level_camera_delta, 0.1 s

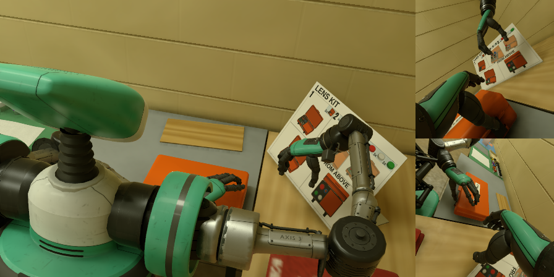R 280 759 846, 0 100 -1, -82 1 58, 70, tips 14 4 124, 21 89 125, 4 89 125, -13 90 121, -28 91 109. L 102 861 844, 50 75 43, -56 66 -49, 96, tips 16 10 123, 21 -104 125, 4 -107 126, -13 -107 122, -28 -105 102. Base. Camera 950, 3 60 80, 100 -5 0

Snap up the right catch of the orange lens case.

R500500500500500500501t500500500i500500500m500500500r500500500l501500500 L474500476500500500500t498498500i500498499r500500499l500501501 B500500500
